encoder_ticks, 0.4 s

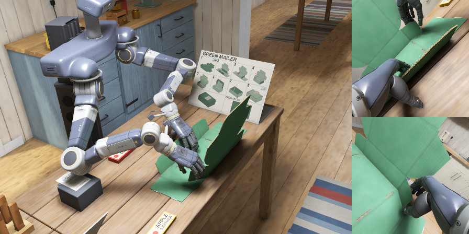R joints 77 53 -76 101 53 -64 15, 517 -312 65, 9 17 -98, 100 2 9, 42, tips 15 19 124, 21 76 125, 4 75 125, -13 76 121, -27 78 110. L joints 7 69 -96 96 34 -69 67, 422 -109 17, 1 0 -100, -85 52 -1, 96, tips 15 12 123, 21 -104 125, 4 -106 125, -13 -107 121, -28 -105 102. Torso joints 480. Base. Camera 799 -1385 959, -25 83 -50, 96 26 -6
2924,2648,1181,3193,2655,1318,2219,42,15,19,124,21,76,125,4,75,125,-13,76,121,-27,78,110,2129,2829,953,3144,2435,1261,2810,96,15,12,123,21,-104,125,4,-106,125,-13,-107,121,-28,-105,102,480,0,0,2048

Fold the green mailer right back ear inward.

2856,2686,1180,3140,2801,1332,2054,41,15,18,124,21,74,126,4,75,126,-13,76,121,-27,78,110,2124,2828,954,3124,2465,1263,2793,96,15,12,123,21,-106,124,5,-103,127,-12,-108,121,-28,-105,102,480,0,0,2048
